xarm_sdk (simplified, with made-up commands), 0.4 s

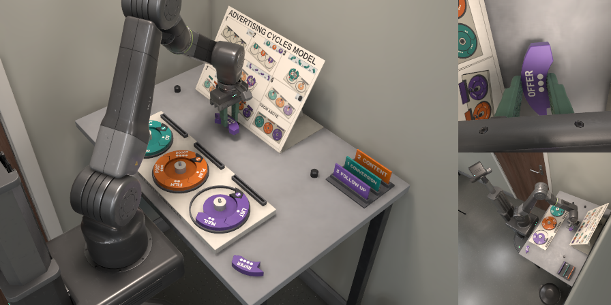R 554 172 51, 0 0 -100, -100 1 0, 30. Base. Camera -210 -767 1040, 46 57 -68, 77 -63 0
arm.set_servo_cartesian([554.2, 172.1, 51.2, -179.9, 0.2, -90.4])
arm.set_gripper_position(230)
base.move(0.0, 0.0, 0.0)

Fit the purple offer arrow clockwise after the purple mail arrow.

arm.set_servo_cartesian([491.9, 126.3, 72.7, -180.3, -0.1, -61.4])
arm.set_gripper_position(4)
base.move(0.0, -0.1, 0.0)
